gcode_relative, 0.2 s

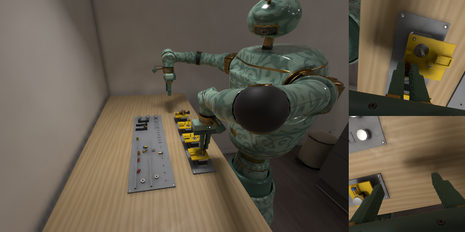R 429 -374 147, -1 0 -100, 0 -100 0, 78. L 345 104 67, 0 0 -100, 100 0 0, 9. Base. Camera 567 620 495, -16 -87 -47, -99 17 1

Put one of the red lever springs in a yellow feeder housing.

T2 G91 G1 X0.4 Y-0.6 Z-1.8 A0.0 B0.0 C0.0 S0.1
